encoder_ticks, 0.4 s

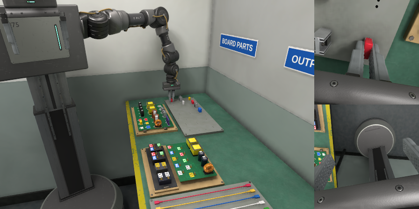R joints 151 -7 -132 96 -30 55 -159, 457 9 487, 0 0 -100, 0 -100 0, 110. L joints 61 105 -137 93 -15 4 -120, 42 695 24, 0 0 -100, -32 -95 0, 10. Torso joints 838. Base. Camera 1093 0 564, -79 44 -42, 50 87 -3
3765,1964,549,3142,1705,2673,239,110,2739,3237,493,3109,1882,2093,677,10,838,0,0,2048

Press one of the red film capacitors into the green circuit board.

3764,1964,548,3141,1705,2673,238,110,2679,3330,669,3239,1757,2041,671,0,838,0,0,2048
